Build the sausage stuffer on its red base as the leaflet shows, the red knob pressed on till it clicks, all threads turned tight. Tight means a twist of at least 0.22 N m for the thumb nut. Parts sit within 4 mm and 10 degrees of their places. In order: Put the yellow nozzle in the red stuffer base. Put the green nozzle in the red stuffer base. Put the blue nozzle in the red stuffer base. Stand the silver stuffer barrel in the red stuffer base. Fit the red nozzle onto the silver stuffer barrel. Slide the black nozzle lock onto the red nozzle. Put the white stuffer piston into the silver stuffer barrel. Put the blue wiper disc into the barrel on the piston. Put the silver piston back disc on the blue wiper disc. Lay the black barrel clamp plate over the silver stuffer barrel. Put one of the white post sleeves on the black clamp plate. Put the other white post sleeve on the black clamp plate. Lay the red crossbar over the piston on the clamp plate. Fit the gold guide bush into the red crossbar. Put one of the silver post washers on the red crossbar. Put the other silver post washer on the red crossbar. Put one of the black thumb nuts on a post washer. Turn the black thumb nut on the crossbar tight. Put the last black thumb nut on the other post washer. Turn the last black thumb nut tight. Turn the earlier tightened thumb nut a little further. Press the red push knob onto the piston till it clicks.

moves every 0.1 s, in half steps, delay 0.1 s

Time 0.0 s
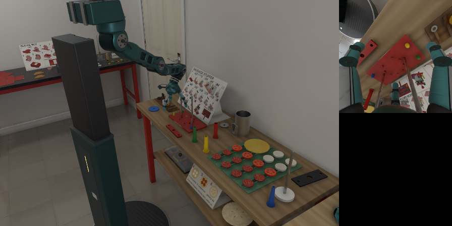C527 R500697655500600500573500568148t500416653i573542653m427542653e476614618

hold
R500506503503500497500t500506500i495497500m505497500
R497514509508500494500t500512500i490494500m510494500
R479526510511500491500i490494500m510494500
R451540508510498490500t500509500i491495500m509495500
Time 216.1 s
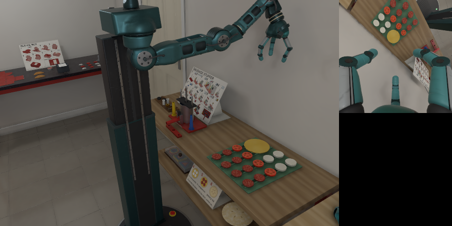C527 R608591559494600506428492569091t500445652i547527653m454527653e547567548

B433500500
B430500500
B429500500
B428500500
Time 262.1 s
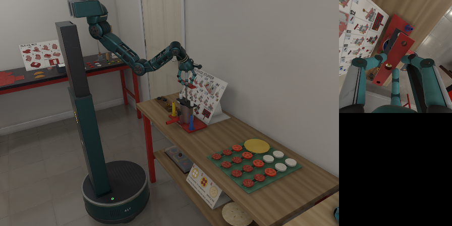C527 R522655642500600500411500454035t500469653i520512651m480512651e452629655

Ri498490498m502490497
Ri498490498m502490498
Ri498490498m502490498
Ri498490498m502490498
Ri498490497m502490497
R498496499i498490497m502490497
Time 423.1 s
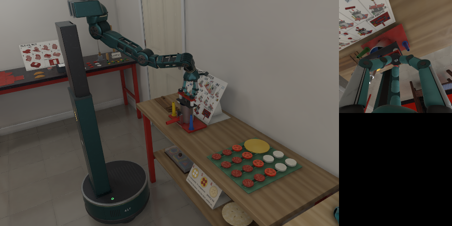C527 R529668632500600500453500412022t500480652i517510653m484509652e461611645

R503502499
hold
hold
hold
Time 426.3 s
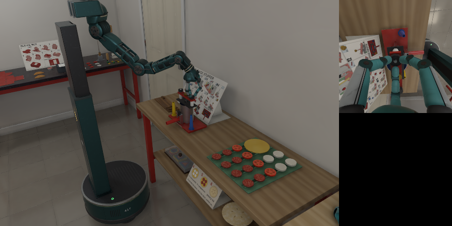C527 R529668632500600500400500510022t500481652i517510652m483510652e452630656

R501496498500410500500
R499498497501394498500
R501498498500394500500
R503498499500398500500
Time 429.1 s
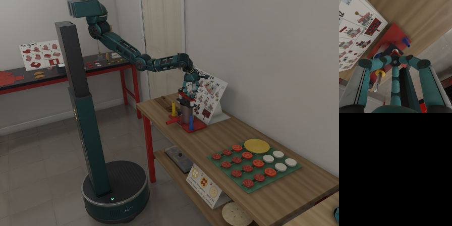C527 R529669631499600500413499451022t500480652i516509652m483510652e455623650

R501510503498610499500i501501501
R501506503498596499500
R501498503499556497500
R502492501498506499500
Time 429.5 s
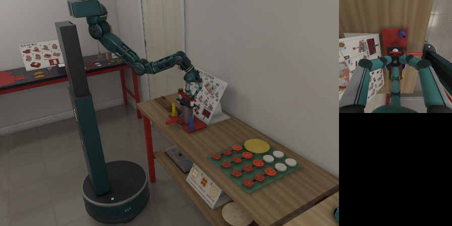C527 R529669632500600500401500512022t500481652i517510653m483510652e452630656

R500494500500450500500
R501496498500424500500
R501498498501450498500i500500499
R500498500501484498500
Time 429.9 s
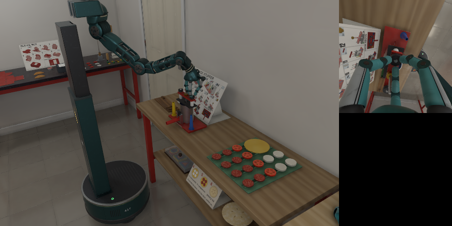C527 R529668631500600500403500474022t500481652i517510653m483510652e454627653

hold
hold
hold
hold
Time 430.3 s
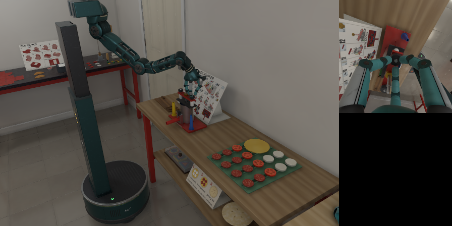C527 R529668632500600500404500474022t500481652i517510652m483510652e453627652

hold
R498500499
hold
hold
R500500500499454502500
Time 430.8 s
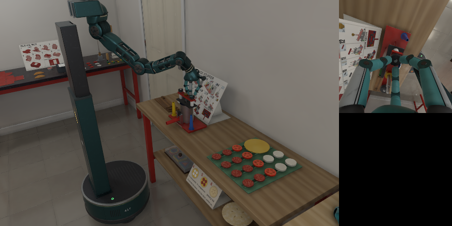C527 R529668631500600500403500474022t500481652i517510652m483510652e453627652

R500500500499410502500
R501498498500398500500
R501500498503404499500
R502506501503438499500
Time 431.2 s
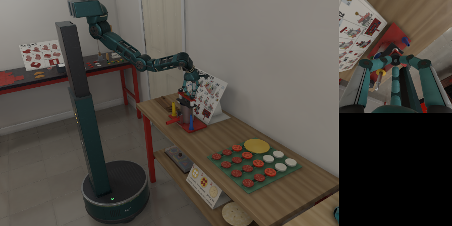C527 R529668631499600499437499422022t500481652i517510652m483510652e460614646

R499512502
R499512502500530500500
R500510500500570500500
R499508502500592500500
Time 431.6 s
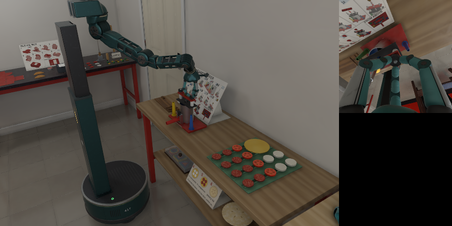C527 R529669631500600500438500421022t500481652i517510652m484509652e458617647

R501508503500604500500
R502508501498610499500m499501501
R502508501498610499500
R502504501499586497500t500499501i499499501
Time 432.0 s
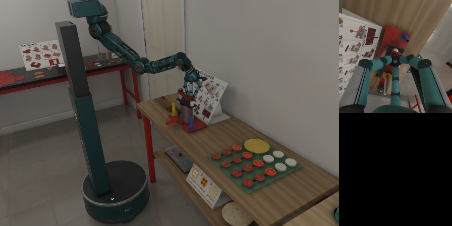C527 R529669631499600500400499497022t500481652i517510652m484509652e453629655

R502494501498542499500m499501502
R502492501500488500500
R501494498500434500500m501500500
R498498499500402500500
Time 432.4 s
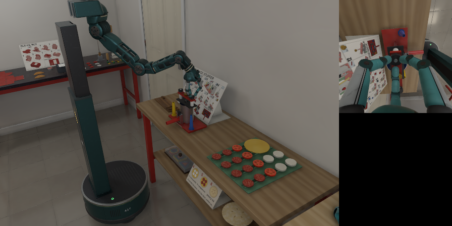C527 R529668632499600500400499500023t500480653i517510653m482510654e453628654

R500498500500394500500
R501498498501394498500t500501499
R501498498501396498500
R502502501503418499500
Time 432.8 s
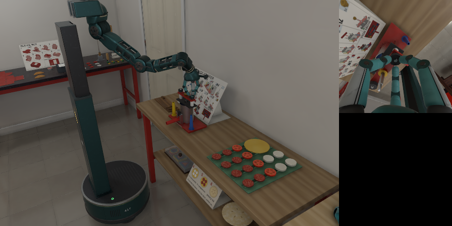C527 R529668631500600499430499429021t500481653i516509653m484510653e459617647

R502510501502458501500
R500514500500506500500
R498510499500552500500i501500500
R497510501500582500500
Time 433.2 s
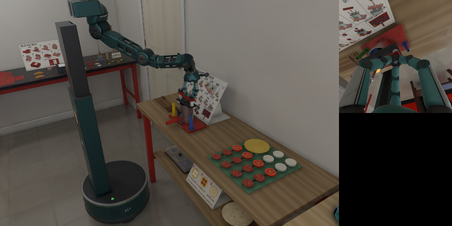C527 R529669631500600500444500417021t500481652i516509653m484509652e459615646

R499510502500598500500
R501510503500606500500m499501500
R501510503498610499500
R501508503498602499500t500499501
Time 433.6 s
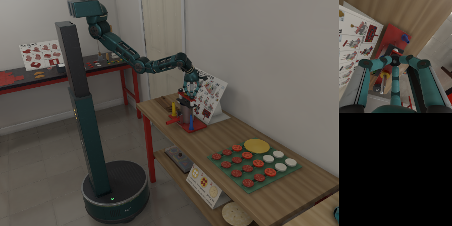C527 R529669631499600500403499476021t500481652i517510653m484509652e453628654

R502500501498566499500i501500500m498501501
R502492501498518499500
R502492501500460500500m499500501
R501496498500416500500
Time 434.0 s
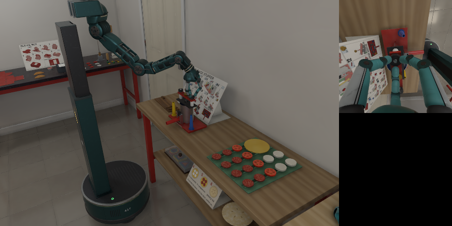C527 R529668632499600500400499500023t500480653i517510653m482510653e453629655

R499498497500398500500m501500500
R499498497500394500500t500501500
R503498499501394498500
R502500501503400499500i499500500
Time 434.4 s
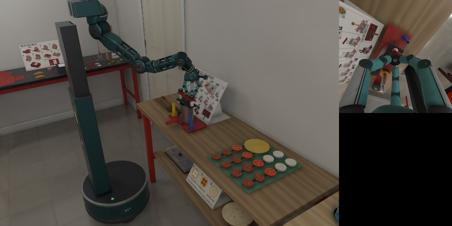C527 R529668631500600499430499429023t500481653i517510653m483510653e458619648

R502506501502436501500
R500514500500482500500
R498512499500530500500
R498510499500570500500
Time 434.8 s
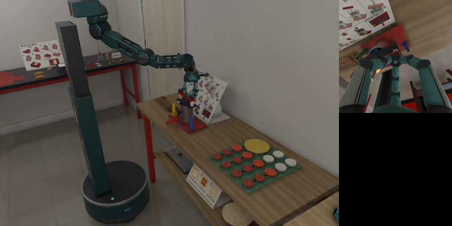C527 R529669631500600500444500417022t500481653i517510653m483510652e460613646

R499510502500592500500
R499510502500604500500t500500499
R499510502500608500500
R499510502500610500500
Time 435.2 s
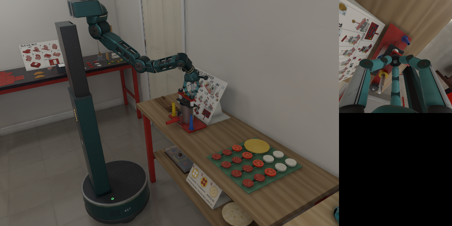C527 R529669631499600500403499476022t500481652i517510652m483510652e453627653

R501504503498586499500
R502494501498542499500
R502492501
hold
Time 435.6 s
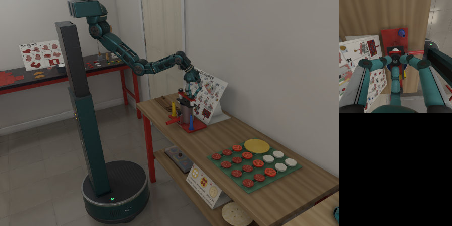C527 R529669632500600500401500514022t500481652i517510653m483510653e453630656

hold
hold
hold
hold
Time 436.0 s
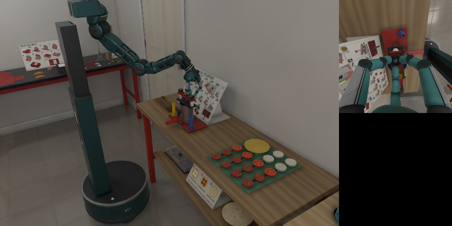C527 R529668632500600500401500515022t500481652i517510653m483510653e453630656

hold
hold
R500498500
hold
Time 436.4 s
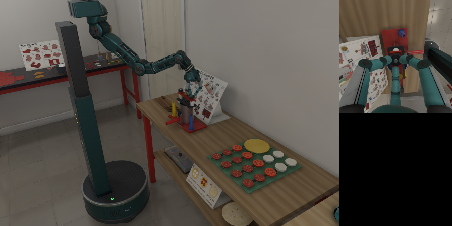C527 R529668632500600500401500515022t500481652i517510653m483510653e453630656

hold
hold
Rt500494501i505503500m495503500
Rt500491501i507504500m493504500
Ri507504500
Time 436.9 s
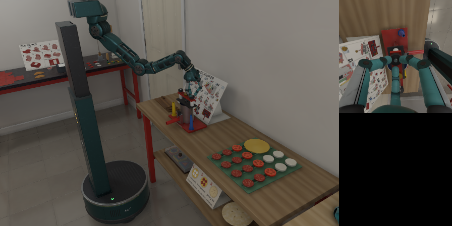C527 R529668632500600500401500515030t500476653i520511653m480512653e453630656

R500500500t500496500
hold
hold
R500500500500482500500
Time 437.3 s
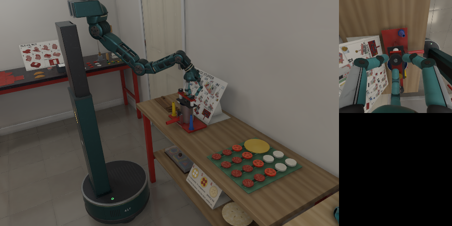C527 R529668632500600500401500515038t500472653i524514653m476514653e453630656

R500500500500446500500
R500500500500422500500
R500500500500414500500
R501502498502412501500
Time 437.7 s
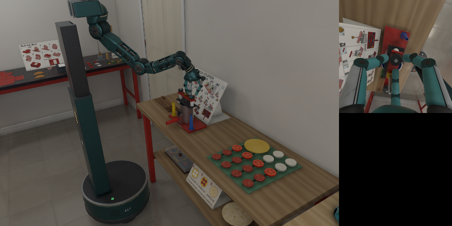C527 R529668632500600499407499464039t500472653i524514653m476514653e454626652

R501508498502412501500
R500510500501420498500
R500512500501434498500
R501512498500442500500
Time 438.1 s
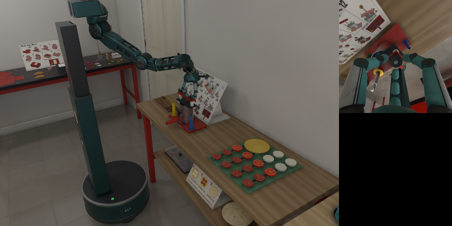C527 R529671632500600499448499415039t500472653i524514653m476514653e460615646

R500510500500456500500
R500504500500478500500
hold
hold
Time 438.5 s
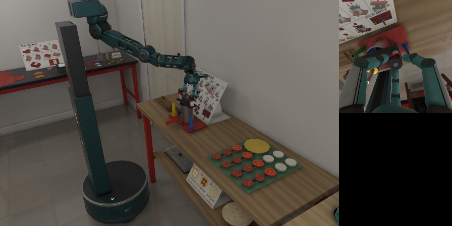C527 R529672631500600499462499408039t500472653i524514653m476514653e464605644

hold
hold
R499500502502502501500t500506500i495497500m505497500
hold
R500500500500504500500t500506500m505497500
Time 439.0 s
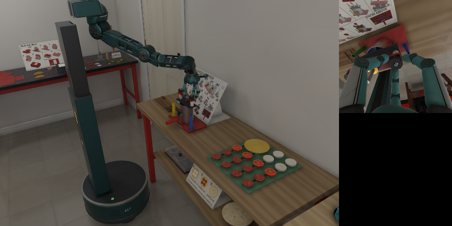C527 R529672632500600500461500408032t500476653i521512653m479512653e464605644

R500500500500508500500t500506500i495497500m501500500
R500500500500522500500t500505498i494496497m507496497
R500502500500536500500t500512494i484491491m517490491
R498502499500546500500t500518490i477487486m526485485
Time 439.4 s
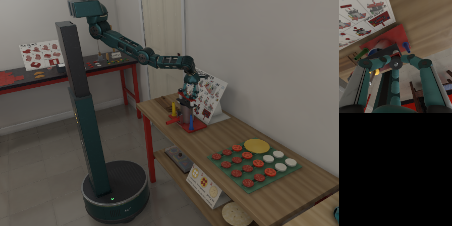C527 R529672632500600500443500418027t500479652i519511652m480512653e461612646

R500500500500550500500t500516492i480489488m523487487
R499498502498550499500t500517491i478488487m525486485
R499498502498550499500t500519490i476486485m527485483
R500498500500552500500m527485484
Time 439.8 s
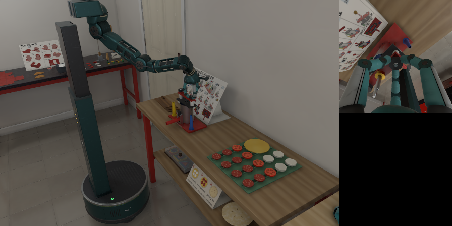C527 R529672632500600500416500445026t500480652i519511652m480512652e456622649

R498498499500552500500t500518491i475486485
R497498501498552499500i475486485
R497498501498548499500
R497498501500530500500
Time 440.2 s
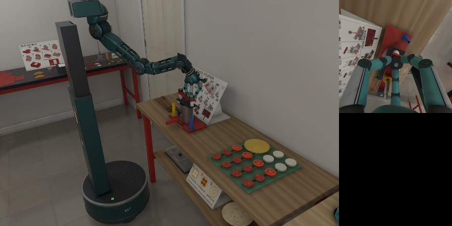C527 R529672631500600500402500478026t500480651i519511652m480511652e453628653

hold
R497498501500502500500
hold
Ri475487485
Ri475487485
Rt500513494i480490490m521489489
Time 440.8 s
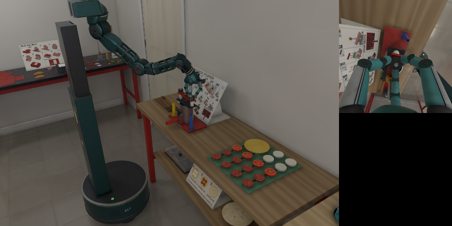C527 R529672631500600500402500480029t500479652i520512653m479512653e453628653

Rt500505498i493496497m507496497
Rt500499500i501500500m499500500
Rt500499500
Rt500498500i501501500m499501500
Rt500498500i501501500m498501500
Rt500497499i503502499m497502499
hold
Rt500498500i502501500m499501500
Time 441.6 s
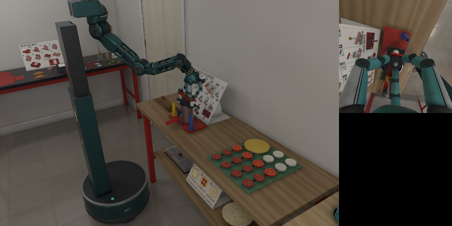C527 R529672631500600500402500480036t500475651i523513652m476514652e452628653

Rt500498501
R500500500500494500500
R499500502500462500500
R497500501500430500500t500499500
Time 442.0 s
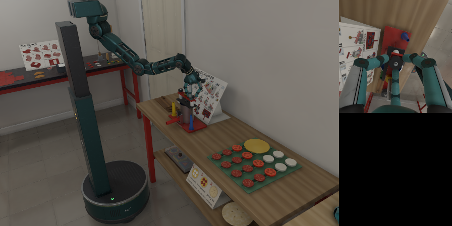C527 R529672632500600500408500461038t500473652i524514652m476514652e453627652

R498498499500416500500
R501498498500414500500
R501498498502424501500
R500498500502436501500
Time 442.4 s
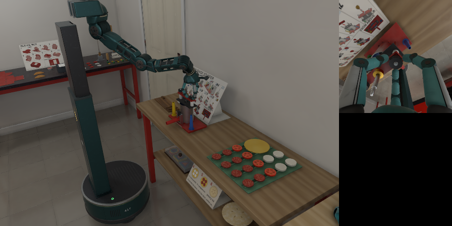C527 R529672632499600500441499419039t500472652i524514652m476514652e459615646

R500498500500444500500
R500498500501466498500
hold
hold
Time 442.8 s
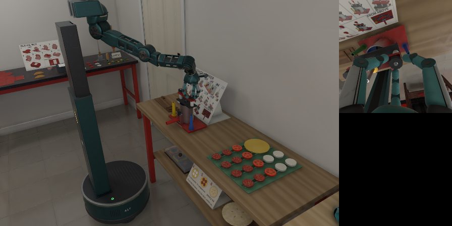C527 R529672632500600500465500406039t500472652i524514652m476514652e464604644

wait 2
Rt500505500i496498500m504498500
R500500500499502502500
R500500500499504502500i496497500m504498500
R500500500500508500500t500505500i495497500m504497500
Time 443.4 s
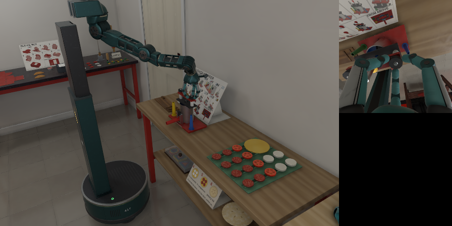C527 R529672632499600500463500407031t500476652i521512653m479512652e464604644

R500500500501522498500t500499500i500500499m504498500
R499500502500538500500t500503499i495497498m504498498
R499500502500548500500t500511495i485492493m514492493
R502500501500552500500t500519491i477487487m521488487
